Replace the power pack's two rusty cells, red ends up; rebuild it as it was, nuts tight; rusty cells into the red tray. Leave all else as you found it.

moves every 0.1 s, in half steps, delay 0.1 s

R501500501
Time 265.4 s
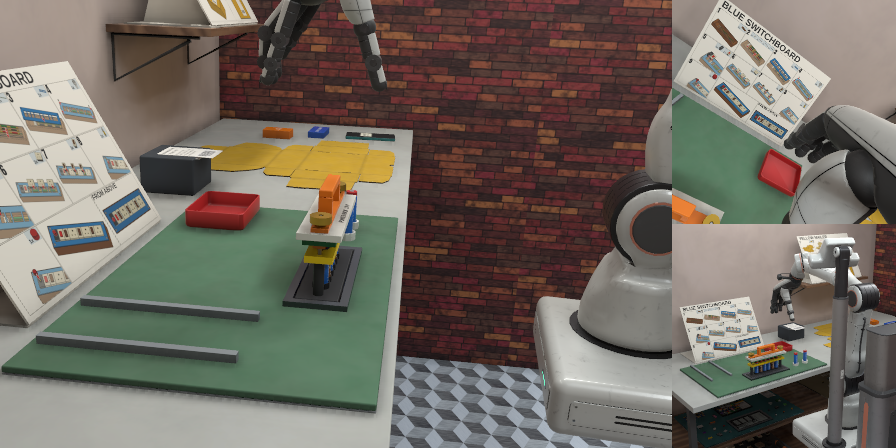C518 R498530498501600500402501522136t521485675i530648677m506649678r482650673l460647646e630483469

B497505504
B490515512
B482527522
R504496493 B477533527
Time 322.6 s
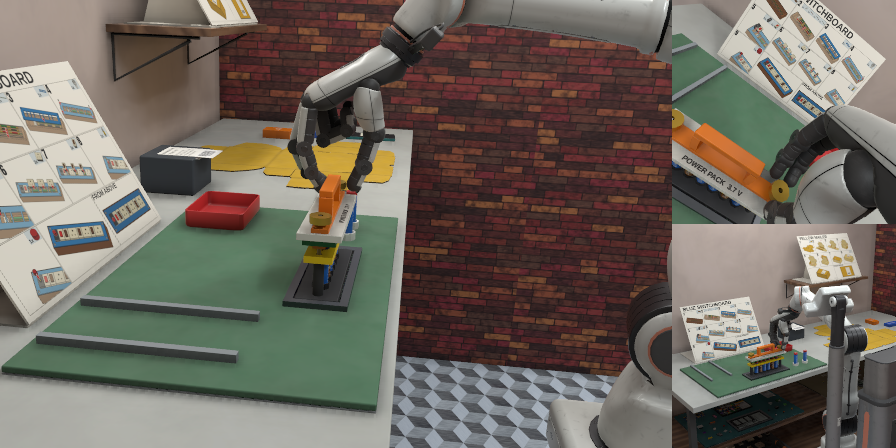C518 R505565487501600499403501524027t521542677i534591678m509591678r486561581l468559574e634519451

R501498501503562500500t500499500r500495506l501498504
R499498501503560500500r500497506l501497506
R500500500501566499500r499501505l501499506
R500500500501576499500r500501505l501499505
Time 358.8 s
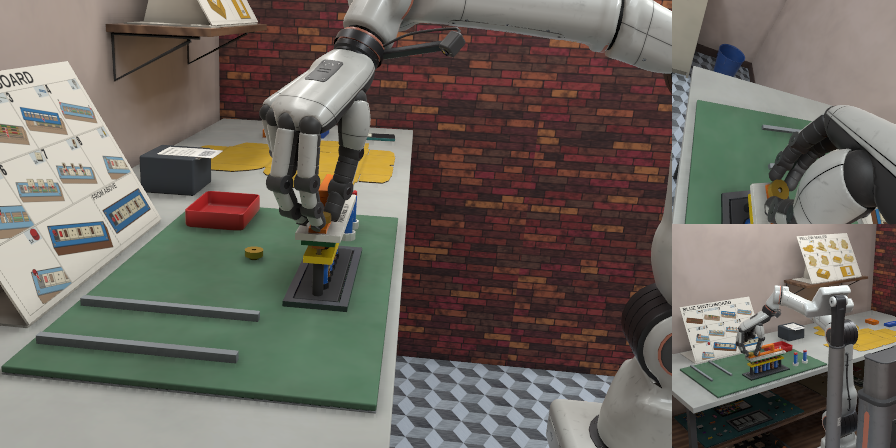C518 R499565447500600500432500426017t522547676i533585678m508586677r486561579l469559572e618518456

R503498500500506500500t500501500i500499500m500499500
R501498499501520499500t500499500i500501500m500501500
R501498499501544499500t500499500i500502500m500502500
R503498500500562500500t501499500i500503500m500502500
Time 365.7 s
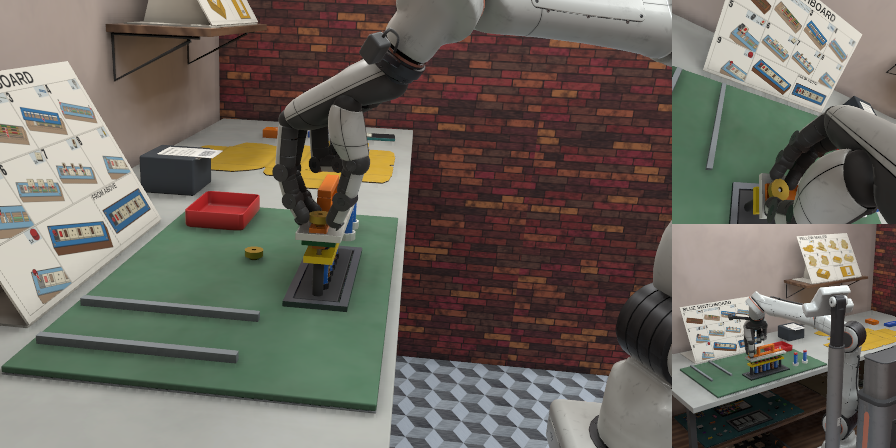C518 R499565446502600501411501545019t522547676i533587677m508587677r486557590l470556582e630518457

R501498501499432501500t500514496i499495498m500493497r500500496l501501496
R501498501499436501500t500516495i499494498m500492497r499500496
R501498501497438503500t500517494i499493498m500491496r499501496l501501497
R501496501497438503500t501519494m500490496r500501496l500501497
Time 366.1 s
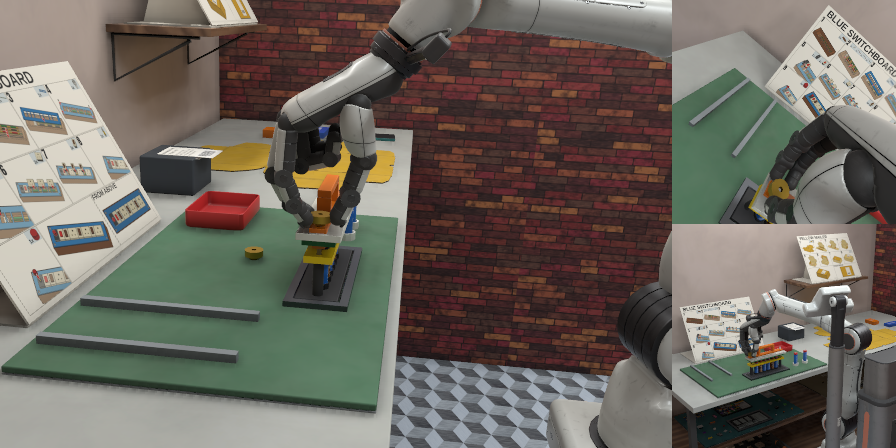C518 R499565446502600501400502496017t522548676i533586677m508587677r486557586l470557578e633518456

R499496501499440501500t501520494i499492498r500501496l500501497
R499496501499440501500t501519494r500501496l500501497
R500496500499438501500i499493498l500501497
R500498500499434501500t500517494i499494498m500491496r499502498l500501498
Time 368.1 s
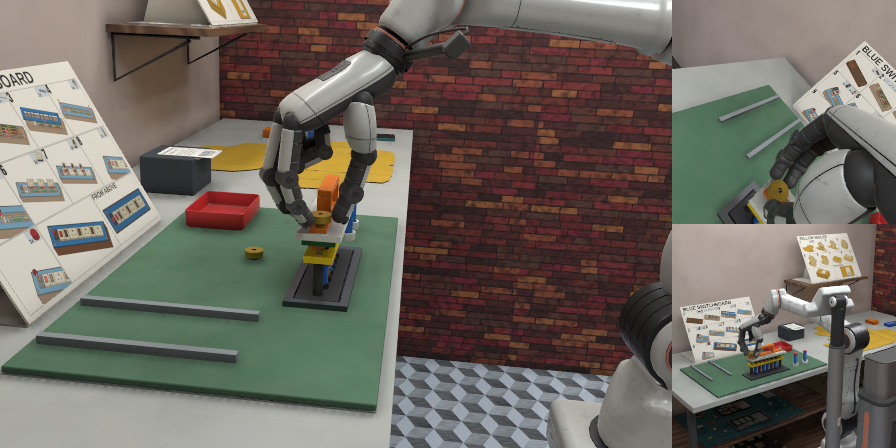C518 R499565446501600500401501488024t522544676i533589677m509590678r486561579l469560572e633518455

R500498500503560500500m500501500r500499502l500499502
R501498501501562499500t500499501i500501501r500497503l501498503
R500498500503564500500m500501500r500498503
R499498501503572500500r500498504l501498504
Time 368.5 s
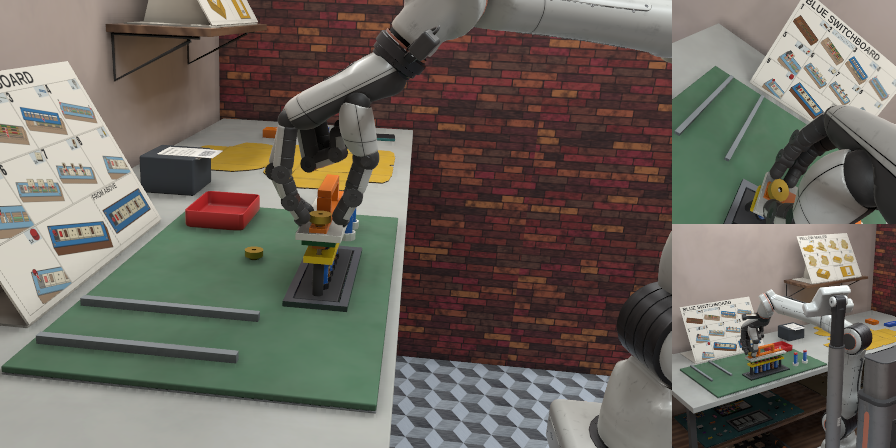C518 R499565446501600500409501541026t522543676i533590678m509591678r486558583l469558575e632518457

R499500501501578499500i500501500r500498504l501498503
R499500501501562499500t499499500m500501500r500497504l501497504
R500500500503530500500r500498504l501498504
R501498501i500501500r500500503l501500502
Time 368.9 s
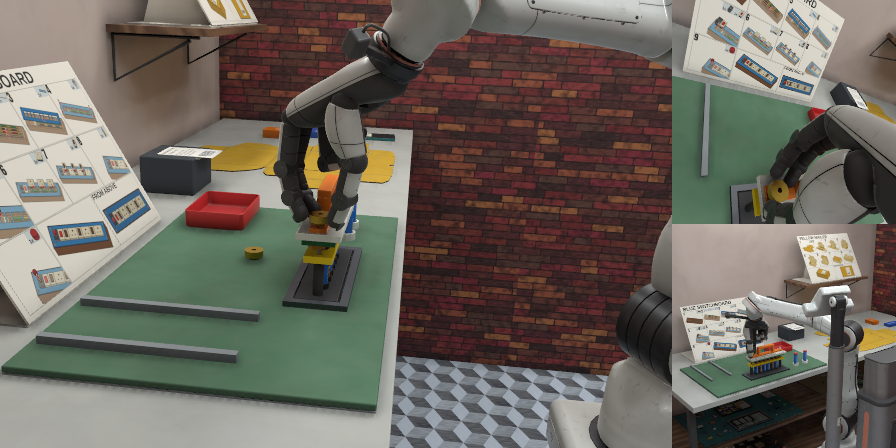C518 R499564446500600500429500571028t521542676i533591678m509592678r486555588l470554580e624518456

Rr500500503l501500502
Rr500500503l501500502
Rl500500502
Rt500503500i500497500m500497500r500501503l500501503
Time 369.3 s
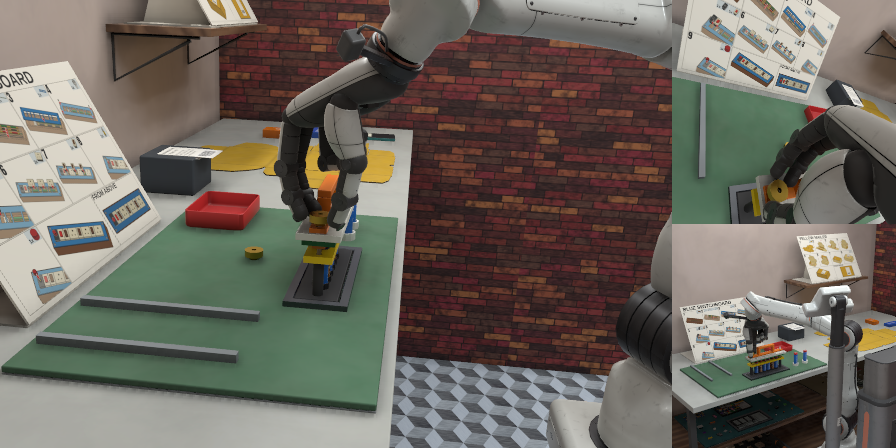C518 R499564446500600500429500570028t521542676i533591678m509592678r486556592l470554583e624518456

R501500501500498500500t500505500i500496500m500495500
R501500501500496500500i500495500
R501500501500494500500t500504499i500498499m500498499
R501500501500484500500t501514496i499494498m499494497r500501497l500501497
R501500501500456500500t502523492i498491496m499490495r500500496l501501496
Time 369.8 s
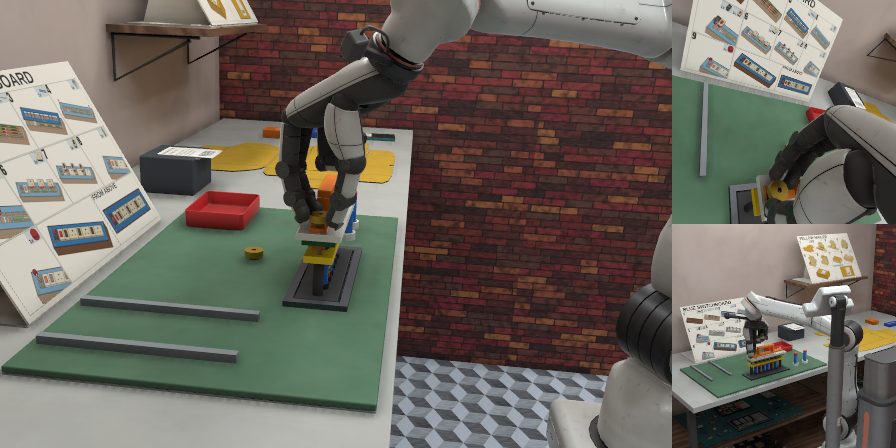C518 R499565446501600500426500567020t522546676i534587677m509588677r486557593l470555584e625518456

R500498503500430500500i499491497r500500496
R500498503499426501500m500490496r500500496l501501496
R501498501499434501500t501522492i499490497m500489496r500500496
R501498501499436501500r499500496l500501497
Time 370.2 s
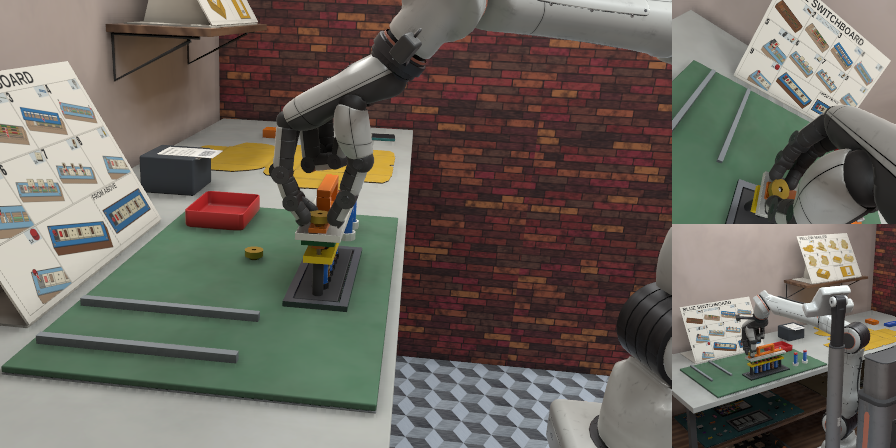C518 R499565446502600501403502525017t522548676i534586677m509587677r486557588l470557579e633518457

R500498503497438503500r499501496l500501497
R500498503497440503500
R500498503499440501500t501521493i498492497m500490496r500501496l500501497
R500496500499438501500
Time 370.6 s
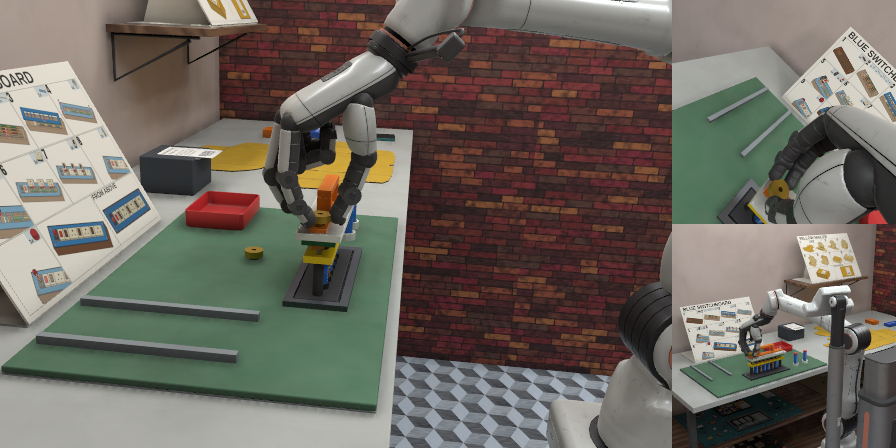C518 R499565447501600501404501472017t522548676i534585677m509587677r486558583l469558575e631518455

R500498500499438501500t501520494i498492498r500501497l500501497
R500498500499436499500
R500498500499438499500t501519494i499493498m499491497r500502499
R500498500497460500500t501518494m499492497
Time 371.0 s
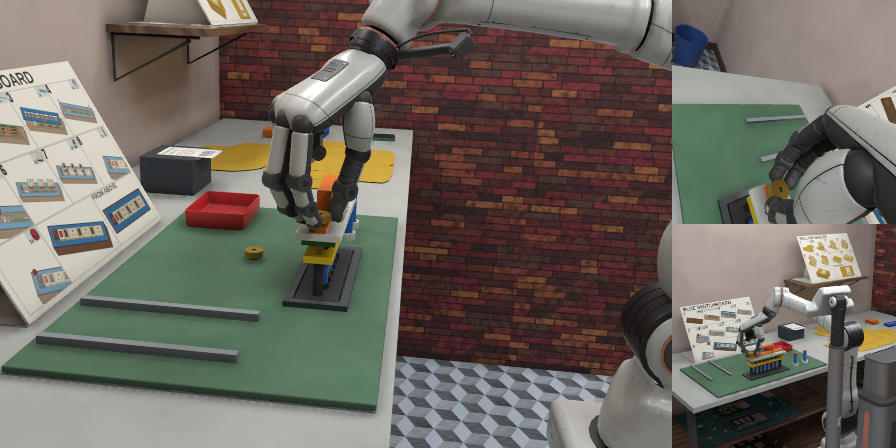C518 R499565447500600502428501431017t522547676i533585677m509587677r486559580l469559572e620518455

Rt501517495i499494498r499502499
Rt501516495i499495498m500493497r499502499
Rt501515496i499496499
Rt500512497m500495498
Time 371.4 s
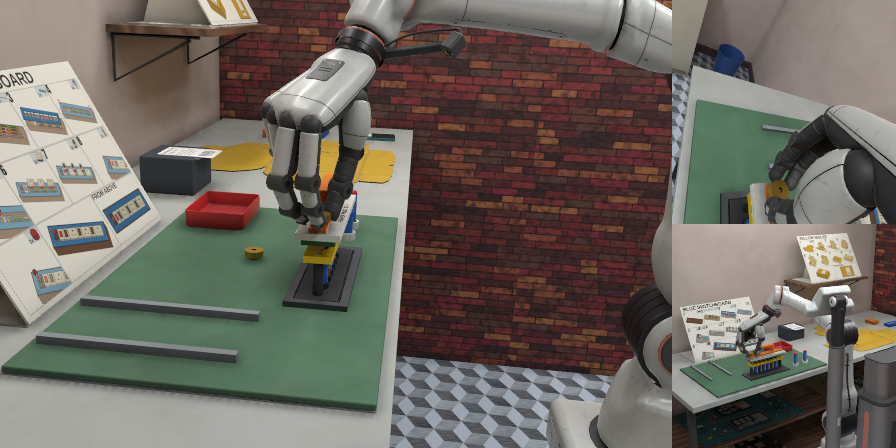C518 R499565447499600501433500426017t522547676i534585677m509587677r486561579l469559572e618518456

R501498499500504497500t500505499i500498500m500498499r500499500
R501498499500512497500t500500499i500500499m500501500
R501498499500532500500t500499500i500501500
R503498500500554500500t500499500i500502500m500502500
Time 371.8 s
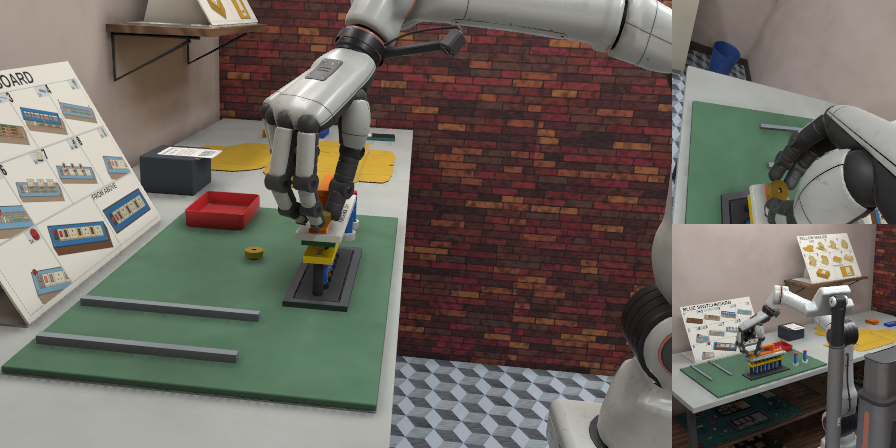C518 R499565446501600501421501439021t521544676i534586677m509588677r486560579l469559572e621518455

R503498500500564500500t501499500i500503500m500502500
R501498501501566501500
R501498501501562501500
R501498499501562501500
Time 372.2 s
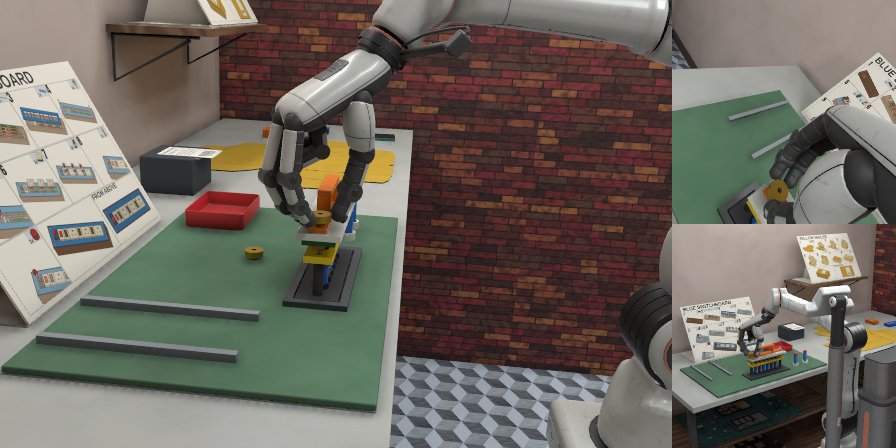C518 R499565447502600500403502477024t522543676i534589677m509590677r486560579l469559572e631518455

R501500499501562501500
R501498499501562501500r500500501l500500501
R500498500501562501500t500499500i500501501m500501500r501499502l499499502
R500498503503564500500i500502501r501498508l501496504
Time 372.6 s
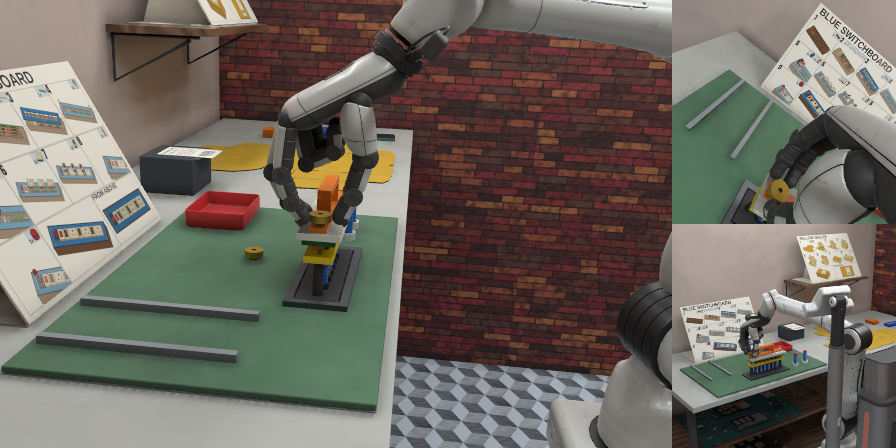C518 R499565446501600499403501524025t522543676i534589677m509590677r486559581l468559573e633518457

R499500501501572499500t500498501r500499507l500499505
R500500500501580499500i500501500m500501500r499499505l502497505
R500500500503558500500t500499500i500501500r499500503l501499507
R500498500503526500500r500500503
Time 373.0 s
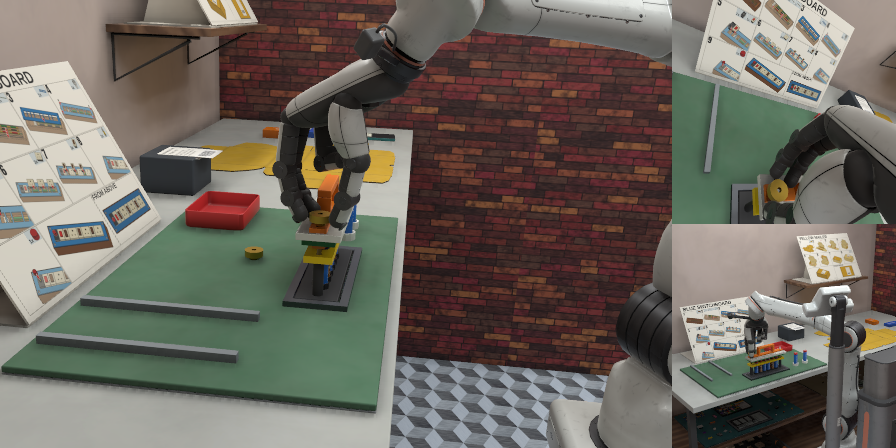C518 R499565446499600500427500568028t522542677i534591678m509591677r486558588l469555580e625518456

Rr500500503l500501504
Rr500500503l501500502
Rr500500503
Rr500499502
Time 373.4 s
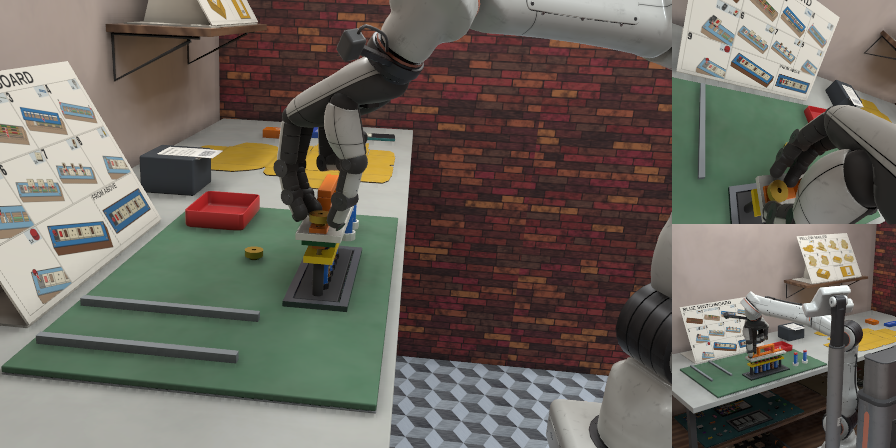C518 R499564446500600500429500570028t522541676i534591678m509591677r486558593l470555584e624518456

Rt500503500i500497500m500497500r500499502
R500500503499496499500t500504500i500496500m500496500
R500502503499494499500t500504500i500496500
R501500501500494500500t500501500i500499500m500500501
R501498501500484500500t500510497i499496498m500497498r500501497l500501498
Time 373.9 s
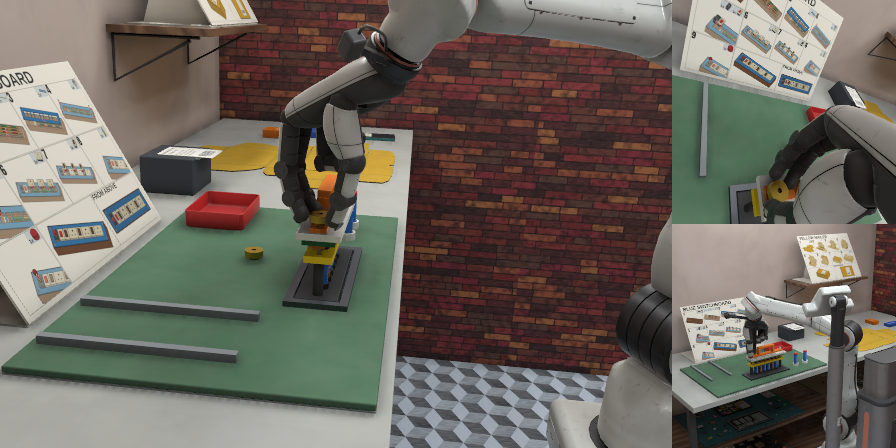C518 R499565446501600500427501568022t522544677i534587678m509588677r486557594l470555584e624518456

R501500501500452500500t501521493i498491497m500491496r500500496l501500496
R501500501500428500500t502525491i498490496m499489495r500500496l501501496
R503498503499428501500t502525491i498490497m499489496r500500496l501501496
R503498503499434501500t502525492i498489497m499488496r500500496l501501496
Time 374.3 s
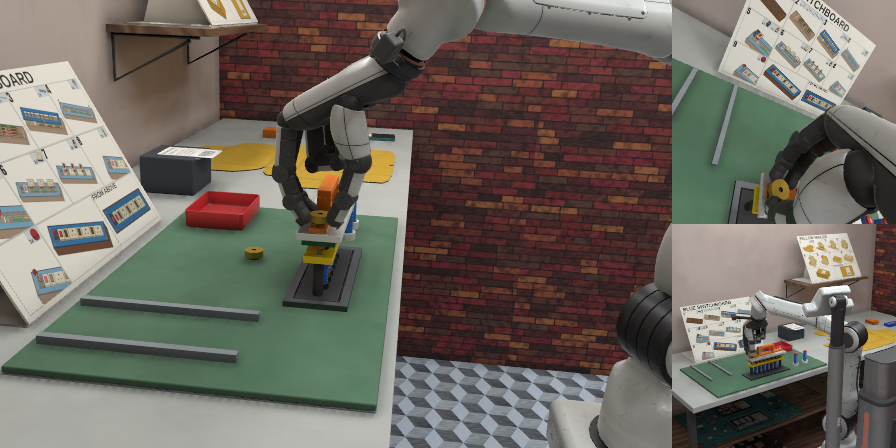C518 R499565446502600501405502530017t523548675i533585677m508587677r486557589l470556580e632518457

R501498504499436504500r500501496
R500498503497438503500t501524492r500501496l500501497
R500498503499438501500t500521493i499490497m500491496r500501496l500501497
R500498503499440501500t500518494i499492497m500492496r499501496l500501497
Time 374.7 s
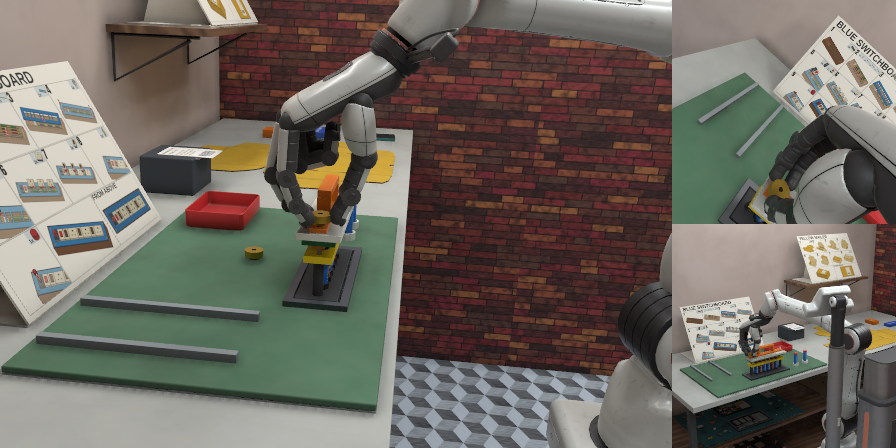C518 R499565446502600501402502482017t523548676i533585677m508587677r486558584l470558575e632518455

R500498503499438501500t499515495i499493498m500493497r499501497l500501497
R499498501499436501500t499514495i499494498m500494497r499501497
R499498501497436500500t499514496r500502498l500501499
R501498501499440499500t499514496l500501499
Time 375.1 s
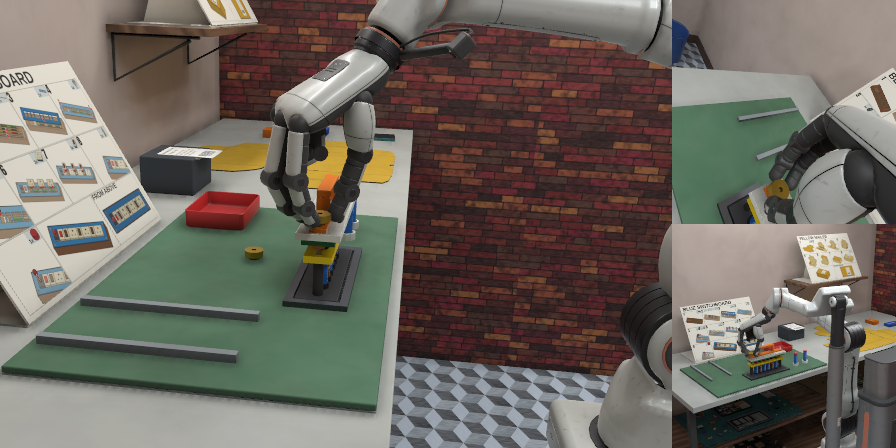C518 R499565447500600502421501439017t522547676i533585677m508587677r486559580l469559573e623518455

R500498500499462499500t500516495m500493497r500502499
hold
R500498500499498499500t500517495i499493498m500492497
hold
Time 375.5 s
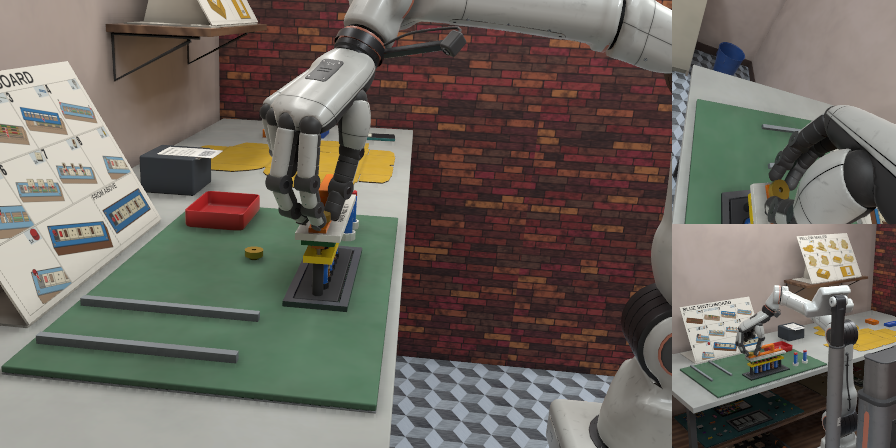C518 R499565447500600501432501426017t522547676i533585677m508587677r486560579l469560572e618518456

Rt500513496i499495498m500494498
R501498501500504500500t500504499i500498500m500498500
R501498501500512500500t500499500i500501500m500501500
R501498501500534500500t500499500i500501500
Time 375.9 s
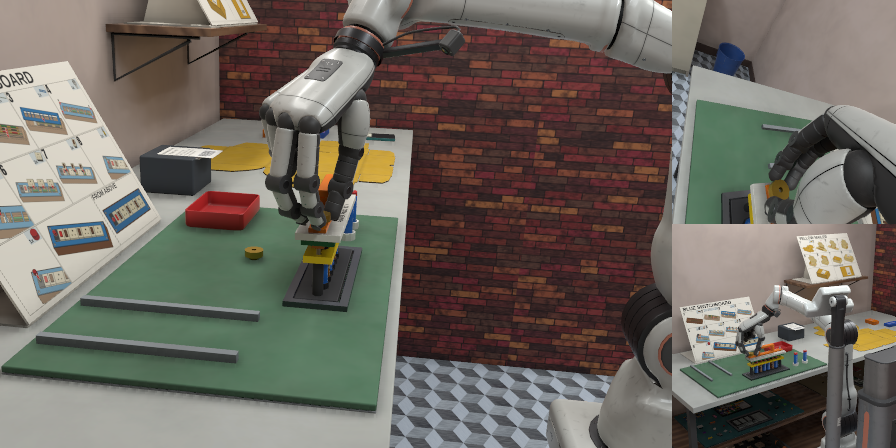C518 R499565447501600501429501429019t522546676i534586677m508588678r486561579l469560572e619518456

R500498500500556500500t500499500i500502500m500502500
R501498499499562501500t500499500i500502500m500502500
R503498500500564503500
R503498500501562501500
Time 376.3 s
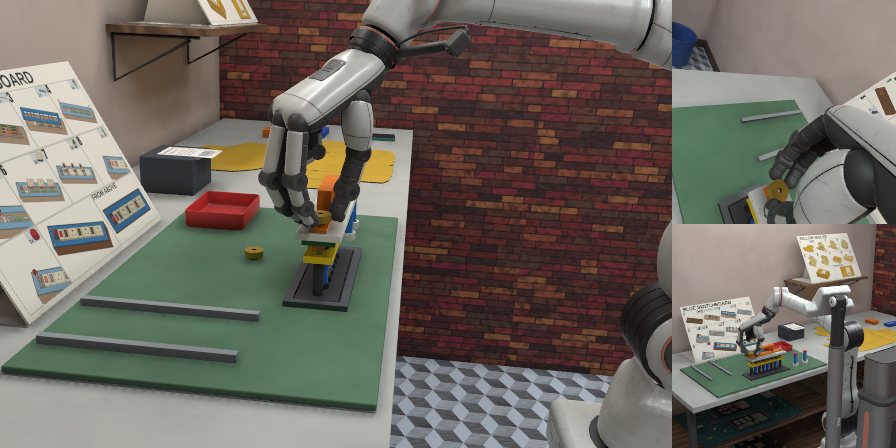C518 R499565447502600500408501461023t521544676i534588677m508590677r486561579l469560572e629518455

R501498499501562501500
R500500500501562501500
R500498500503560500500
R500498500503562500500t500499500i500501500r500498503l500499502
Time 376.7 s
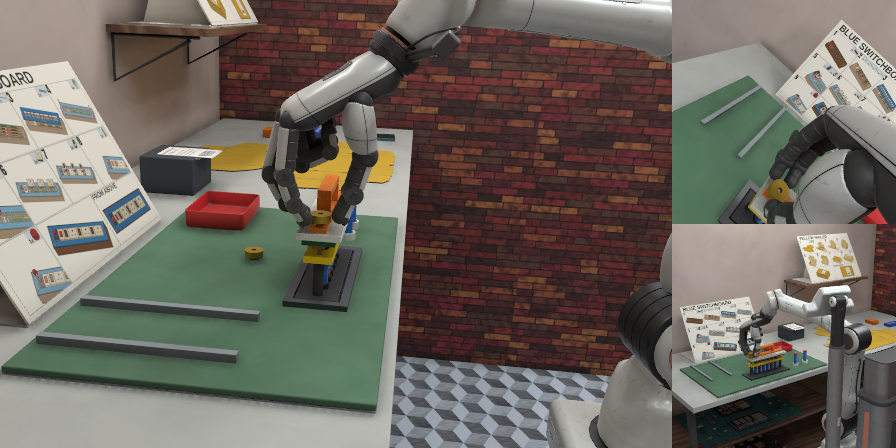C518 R499565446501600499400501508024t521544676i534588677m508590677r486561579l469560572e633518456

R500500500503566500500t500498500i500502500m500501500r500497509l501497507
R500500500501574499500r500499507l501498505
R500500500501578499500i500502501r500499504l501498507
R500500500501554499500m501501501r500500503l501499506
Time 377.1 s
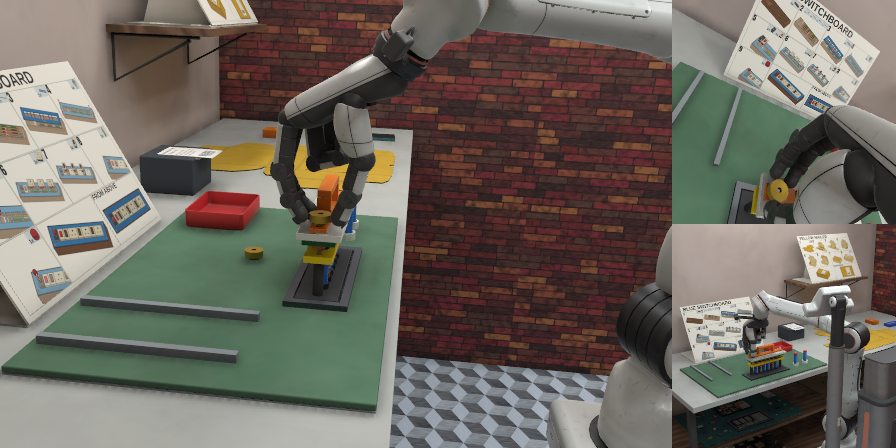C518 R499564446500600499418501557027t521542676i534590677m508591677r486558587l469557578e627518457

R500500500501520499500
Rr500500503
R501500501501500499500r500500503l500499502
Rr500500503
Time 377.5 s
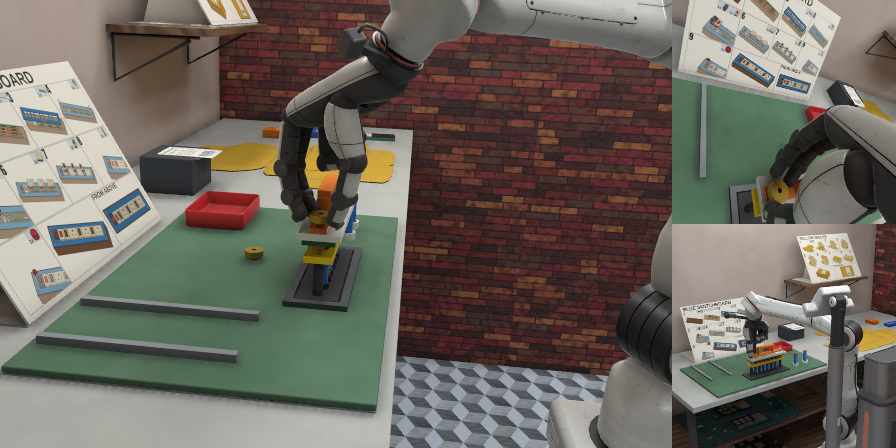C518 R499565446500600500429500570028t521542676i534591678m509592678r486558591l470556584e624518456

Ri500497500m500497500r500499503
R501500501500498500500t500503501i500495500m500494500
R501500501500496500500
R501498501500496500500t500504500
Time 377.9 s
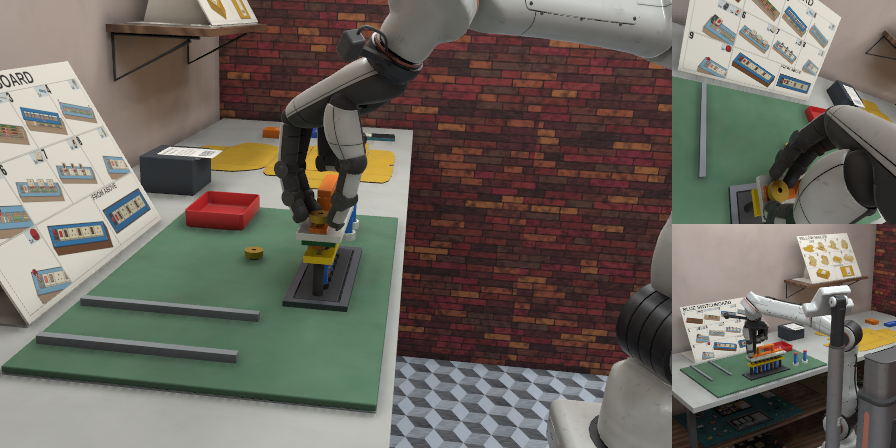C518 R499565446500600500428500569022t521544677i534587678m509588679r486557594l470555585e624518456

R501498501500492500500t500502499i499498499m500498499r500501499l501501499
R501500501500466500500t500503498i499498499m499497498r500500496l501501496
R501500501500434500500t500502499r500500496
R504498501500424500500t500506499i500496500m500496499r500500496l500500496
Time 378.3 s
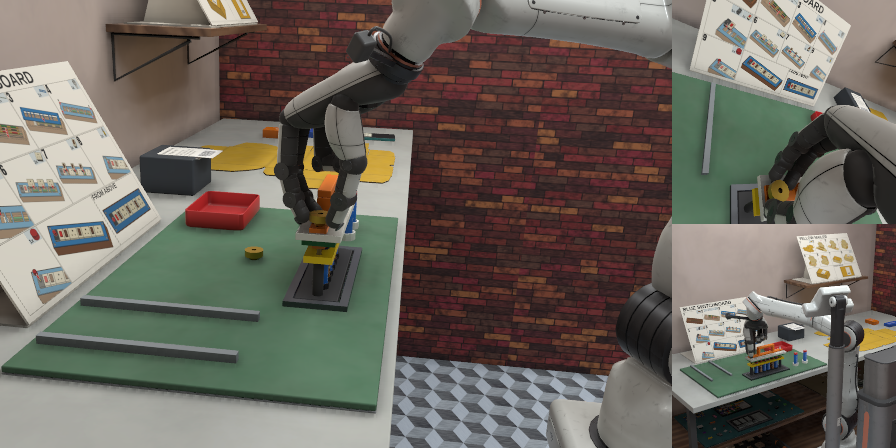C518 R499565446501600501416501554020t522545676i533586678m509587678r486557591l470556582e629518457

R504498501499430501500t500511498i500494499m500494499r500500496l500501496
R503498503499436501500t500516496i499491498m500491497r500500496
R503498503499438501500r499501496l501501497
R501498501499438501500t499510497i499494498m500493497r499501496l501501497
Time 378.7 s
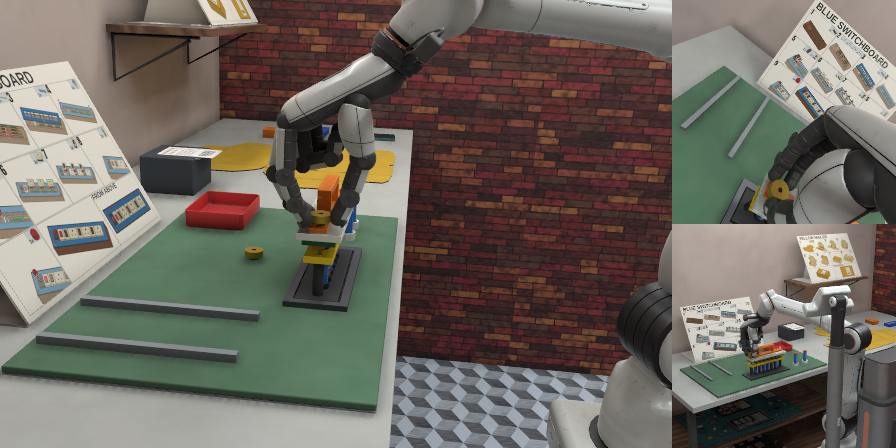C518 R499565446502600502400502505018t523546676i534585678m509586678r486557586l470557578e633518456

R501498501497438503500t498507498i499496498m500495498r500501496l500501497
R501498501497440503500t498504499i499497499m500496499r500501497l500501497
R503498503497438500500t499503499i499499500m500497499r500502498l500501498
R500498503499436499500t499503499r499502500l501500500
